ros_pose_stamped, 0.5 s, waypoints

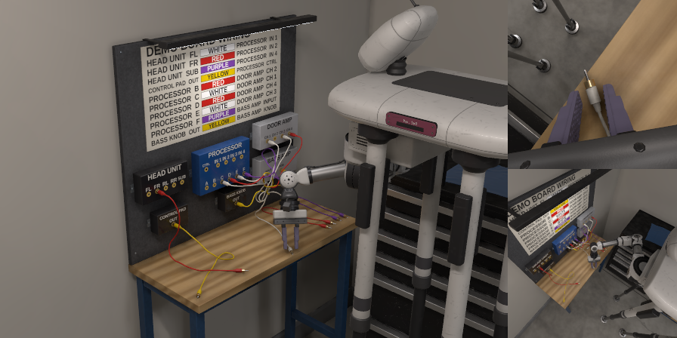R 549 -33 22, -32 28 -91, 65 76 0, 26. Camera -781 1483 1117, 65 -66 -38, -71 -71 0
pose: {position: {x: 0.5486, y: -0.0328, z: 0.0219}, orientation: {x: -0.338, y: -0.915, z: -0.077, w: 0.204}}
gripper: {position: 0.0264}

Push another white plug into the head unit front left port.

pose: {position: {x: 0.5486, y: -0.0326, z: 0.0121}, orientation: {x: -0.338, y: -0.916, z: -0.077, w: 0.203}}
gripper: {position: 0.0004}
